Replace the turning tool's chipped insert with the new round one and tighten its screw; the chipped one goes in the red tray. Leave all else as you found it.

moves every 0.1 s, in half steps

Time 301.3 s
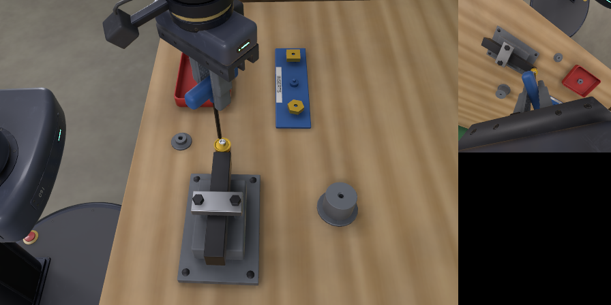C555 R487599338501600500428500570017e410504340

R498498499500398500500
R500500500500398500500
R500500500500396500500
R497498500498398499500
R498498499498398499500
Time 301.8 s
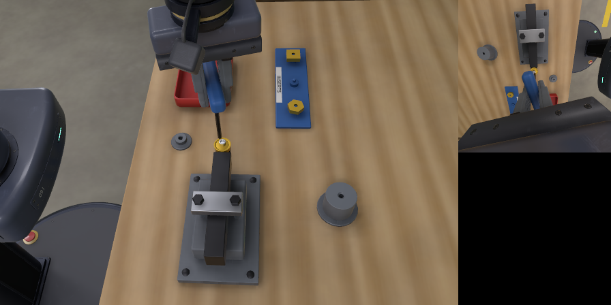C555 R487599338500600501402501481017e410504340

R498498499499396502500
R498500499499398502500
R498500499500404500500
R498498499500412500500
R498498499500436500500
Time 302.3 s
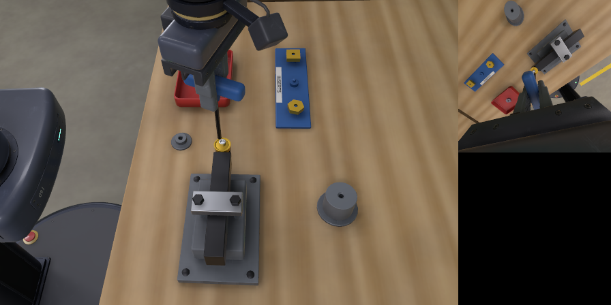C555 R487598338499600500462500408017e411504340

R500500500500460500500
R498500499500480500500
R498498499501492498500
hold
R498498499500498500500
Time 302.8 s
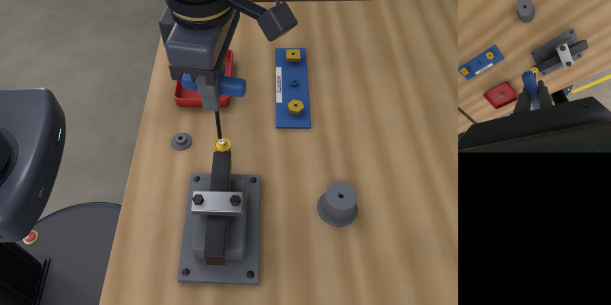C555 R487598338499600501475500403017e410504340

hold
hold
hold
R500504500
R501510498
R501512498
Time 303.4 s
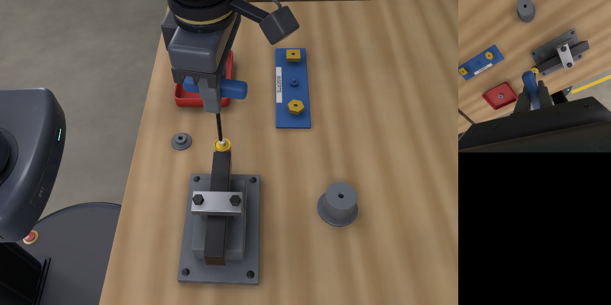C555 R487600338499600500476500403017e411504340

R500510500
hold
hold
hold
R498502499500516500500
R500502500500542500500
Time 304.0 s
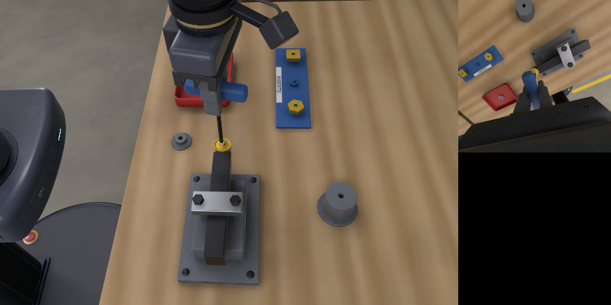C555 R487601338499600500471500404017e412504340

R500502500500560500500
R500502500500564500500
R500502500500566500500
R498500499500568500500
R498500499500566500500
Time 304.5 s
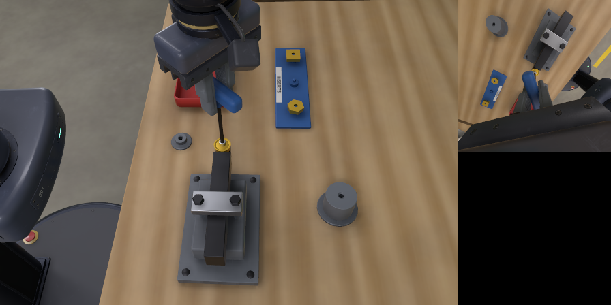C555 R488601339500600500422500437017e412504340

R498500499500566500500
R500502497500566500500
R500502497500566500500
R500502497499568502500
R500502497499574502500
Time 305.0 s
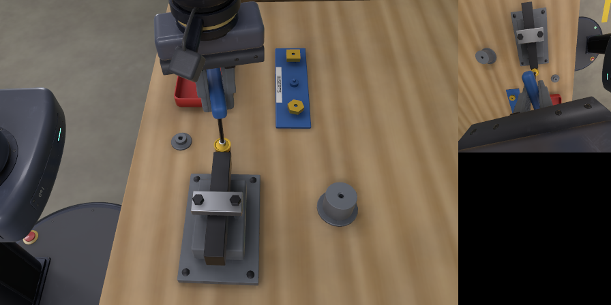C555 R488601338500600500400500494017e412504340

R500502497500566500500
R498498499500496500500
hold
hold
hold
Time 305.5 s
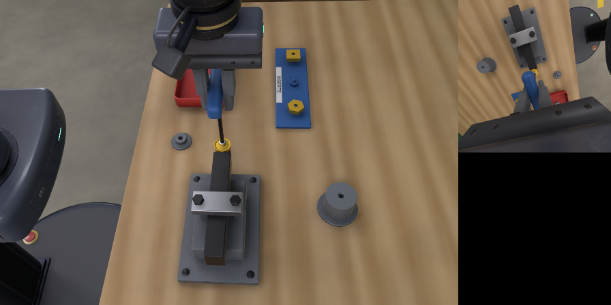C555 R488601338499600500400499506017e412504340

hold
R498490499500498500500
R498482499500492500500
R500484500500470500500
R500494500500446500500
R498500499500426500500
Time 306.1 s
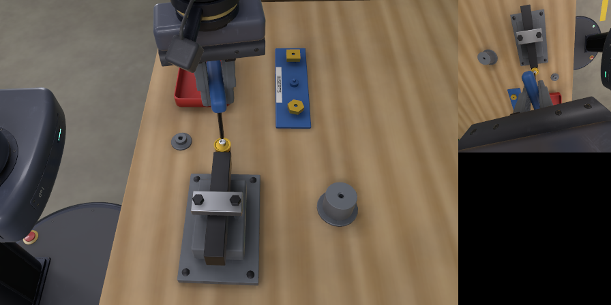C555 R488599338499600500401499484017e411504340

R498500499501412498500
R498498499501408498500
R498498499498408499500
R498500499498412499500
R497500500500422500500
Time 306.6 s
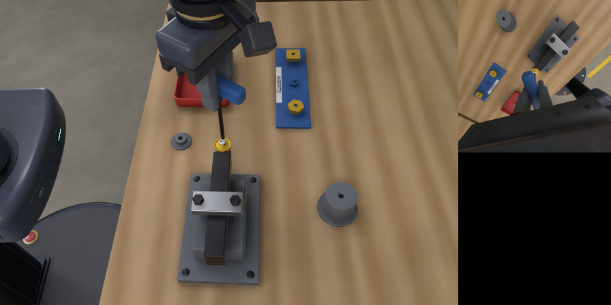C555 R488599338500600500446500416017e411504340

R498498499500444500500
R500498500500466500500
R500500500500482500500
R498500499
R498498499500498500500
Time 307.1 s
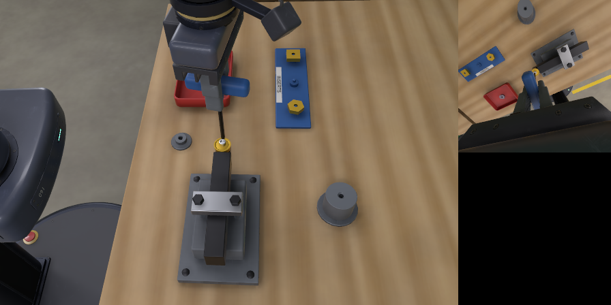C555 R488599339500600500474500403017e411504340

R498498499
hold
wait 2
R497504500
R496510499
R497510500
